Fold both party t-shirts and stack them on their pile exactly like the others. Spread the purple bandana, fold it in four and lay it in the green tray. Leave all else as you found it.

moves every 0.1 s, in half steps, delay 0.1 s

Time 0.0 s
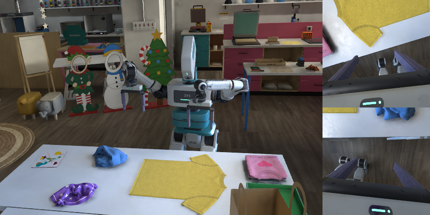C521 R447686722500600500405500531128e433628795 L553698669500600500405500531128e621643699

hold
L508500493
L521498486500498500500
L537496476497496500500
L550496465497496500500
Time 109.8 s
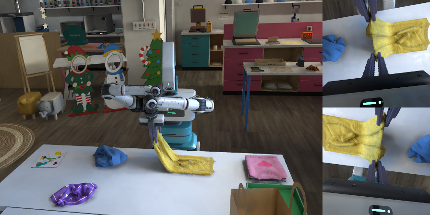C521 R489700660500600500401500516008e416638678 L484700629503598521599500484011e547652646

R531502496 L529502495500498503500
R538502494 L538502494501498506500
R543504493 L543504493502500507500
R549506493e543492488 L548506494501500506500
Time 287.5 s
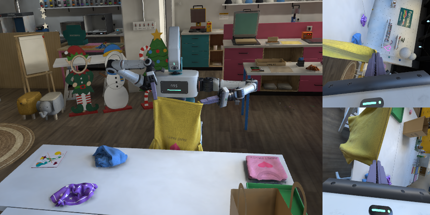C521 R485663703514574435488436424003e407622777 L555663683405510469502406465003e656665769

L500498500472502478500
L500500500472502478500
L502500501471504475500
L503500500471504475500
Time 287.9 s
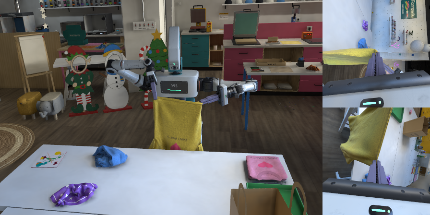C521 R485663703514574435488436424003e407622777 L555663683407519469484402487003e656664768

L503500500473504476500
L502500501473504476500
L503500502474504475500
L505500504474504475500
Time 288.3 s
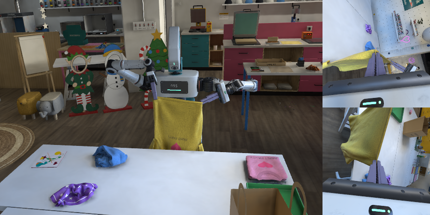C521 R485663703514574435488436424003e407622777 L555663683411529466466406508003e656664766

L505500504473504476500
L506500505473504476500
L506500505474504475500
L506500505474504475500
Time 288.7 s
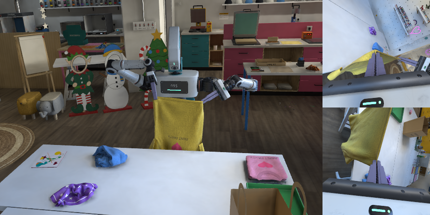C521 R485663703514574435488436424003e407622777 L557663684416538462450418528003e656664766

L506500505473504476500
L508500506474504475500
L508500506475504473500
L508500506475504473500
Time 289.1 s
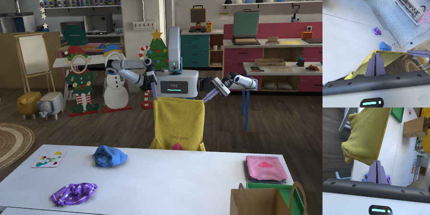C521 R485663703514574435488436424003e407622777 L558663686423546456437437545003e656663767

L509500507475504473500
L511500509477502472500
L511500509477502472500
L511500509477504472500
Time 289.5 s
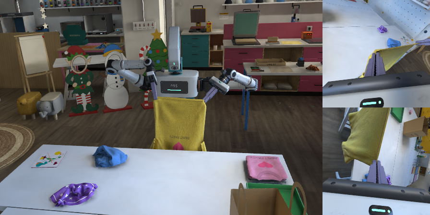C521 R485663703514574435488436424003e407622777 L560663687432552448427461556003e656663766

L513500510480504474500
L511500509482502478500
L508498506485502483500
L506498505490502487500
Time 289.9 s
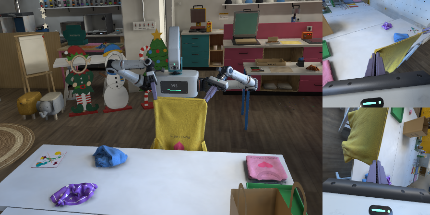C521 R485663703515574435488436424003e407622777 L562663689440555442424484563003e656662767

L504500501495500493500
L502500501
L502500501500500500500
L500500500
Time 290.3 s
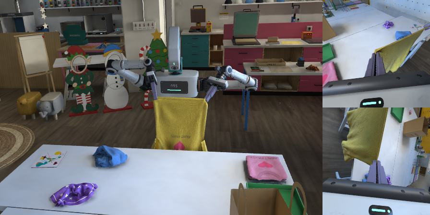C521 R485663703515574435488436424003e407622777 L563663690442556440424489564003e656662767

hold
hold
hold
hold
hold
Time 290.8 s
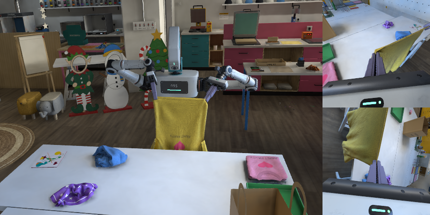C521 R485663703515574435488436424003e407622777 L563663690442556440424489564003e656662767

hold
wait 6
B502500500
B509500501
B519500501
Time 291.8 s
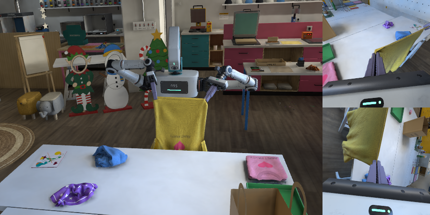C521 R485663703515574435488436424003e407622776 L563662689442555440424489564003e656662767

B531500502
B542500503
B550500503
B556500503
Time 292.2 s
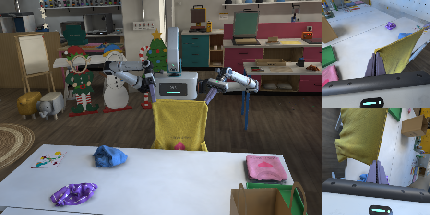C521 R483663687515574435488436424003e405622763 L561662675443555440423489563003e654662755

B561500504
B564501504
B564501504
B562500504
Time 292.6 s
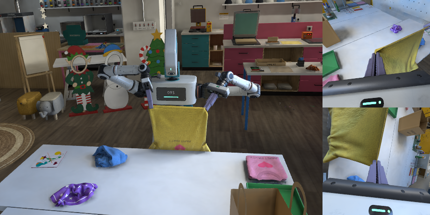C521 R480663660516574435489436424003e401622736 L558663648443556439422489562003e649662730

B558500504
B553500503
B545500503
B536500503
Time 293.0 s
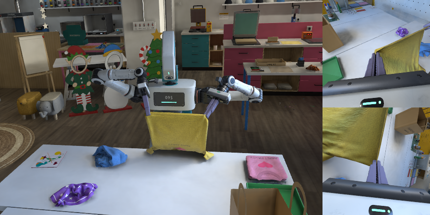C521 R477663634516574435490436424003e397622709 L555663623444556439422489561003e646662706

B526500502
B514500501
hold
hold
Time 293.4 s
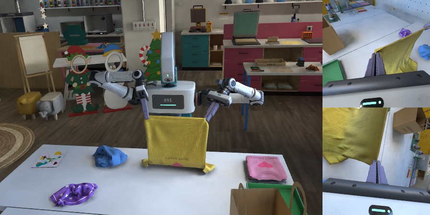C521 R476663624517574435491436424003e395622696 L554663614444556438422489561003e644662695

hold
R498500499
hold
hold
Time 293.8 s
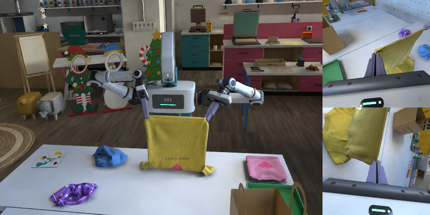C521 R476663625517574435491436424003e395622696 L554663614444556438421489561003e644662695

R500500500
L500500500
hold
hold
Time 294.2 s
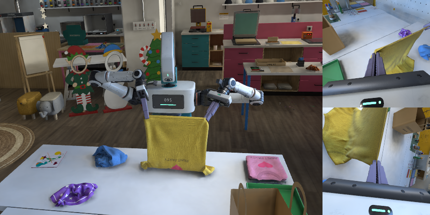C521 R476663625517574435491436424003e395622696 L554663614444556438421489561003e644662695

hold
hold
hold
hold
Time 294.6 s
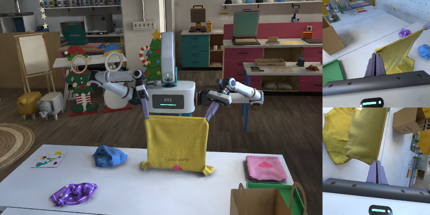C521 R476663625517574435491436424003e395622696 L554663614444556438421489561003e644662695

hold
hold
hold
hold
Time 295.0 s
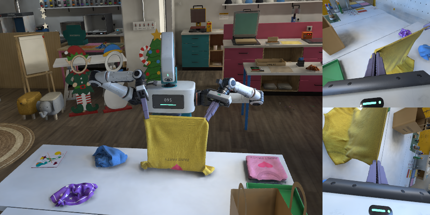C521 R476663625517574435491436424003e395622696 L554663614444556438421489561003e644662695

hold
hold
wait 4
R498508493 L499508492503500500500
R495518483500502500500 L498518480504498501500
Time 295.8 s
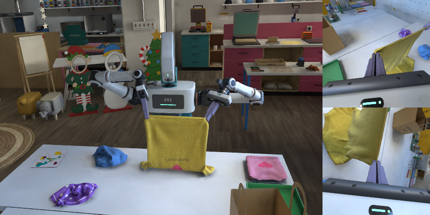C521 R476663625517574435491436424003e395622696 L554663614444556438421489561003e644662695

R492530471500504503500 L495530468508496503500
R490538464 L494538459510496503500
R490544457499504502500 L493544451513496503500
R489548453499506502500 L491550447513494503500
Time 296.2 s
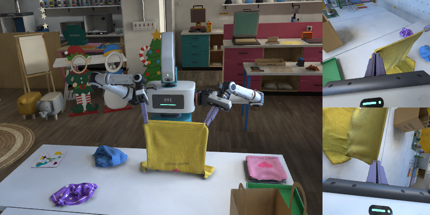C521 R475669619515575435490436424003e396624693 L553669608444558441421484559003e643663690

R487550452500504503500 L491550447512492504500
R488552450500504503500 L492550448510494503500
R489552449e510518475 L495552448508494499500
R489552449500502500500e508520476 L495552448505494494500
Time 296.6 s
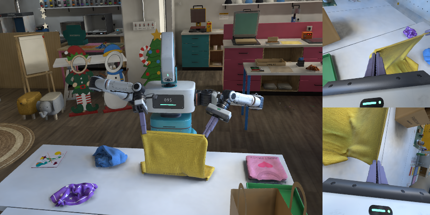C521 R472680609511575435488436424003e397628686 L550680596445563445419477554003e639665680

R491552450503500500500e507524475 L492550448503494492500
R492552448 L492552448502494494500
R491552447 L495552448504494495500
R491552447500500500500 L497550449504494495500
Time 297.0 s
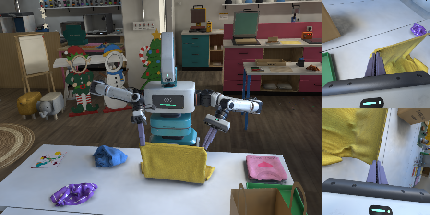C521 R470691597511576436488437423003e399633680 L548692585450567445416478550003e634668671

R492552448501500498500 L494552449503494492500
R492552448503500500500 L494552449503494492500
R491552447e519524472 L495550448504492495500e471508462
R490550444501500498500e521526473 L494550447504490498500
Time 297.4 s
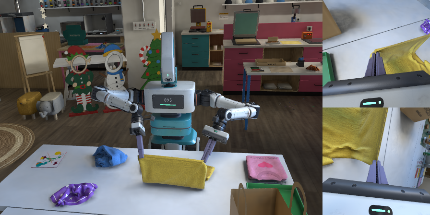C521 R468703586511577438488439422003e402640674 L547703573455571446414480547003e628672663

R492550445501500498500 L495548445504490498500
R492550445 L494550447505490497500
R490550444502500501500 L494550447504488495500
R489550446 L494548447504488495500
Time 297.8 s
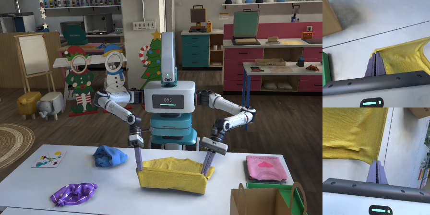C521 R467714574512578439488440421003e407647668 L545714561460574446411480540003e620675655

R491550447501502498500 L495550448505488497500
R492552448 L495550448505488497500
R492552448500500500500 L495550448505484497500
R491552450500500500500 L494550449505482497500
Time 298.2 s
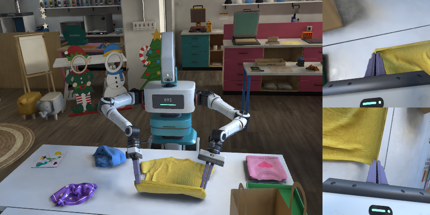C521 R465726562512579440487442420003e414656662 L543726550466577447407481532003e609678647

R490550454 L495548455504484498500
R492544458500500500500 L496542459504486498500
R493534467 L499532469502488497500
R494524475500502500500 L499522479501492498500
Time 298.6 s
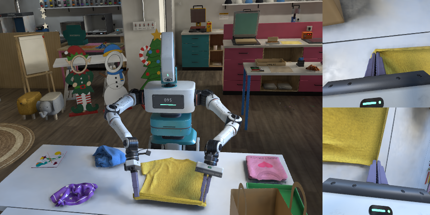C521 R463737552512580441488442419003e423666658 L541736540473580447404481520003e596681641

L501510488
R498502496 L501504496
L500500500498498499500
hold
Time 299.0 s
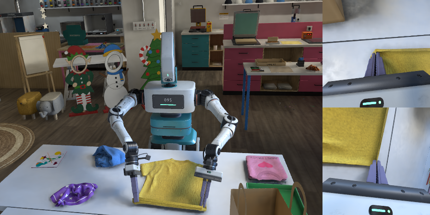C521 R463740549512580441487442419003e427669656 L541739537475581447403482517003e591681640

L503500500
hold
R499500502500500500527 L503500500500500500527
hold
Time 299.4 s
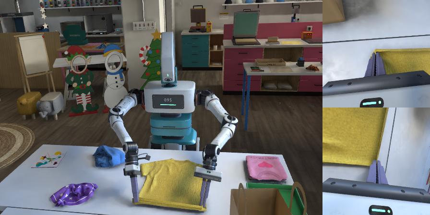C521 R463740549512580441487442419003e427669656 L541740537476581446403482517003e591681640

hold
hold
hold
hold
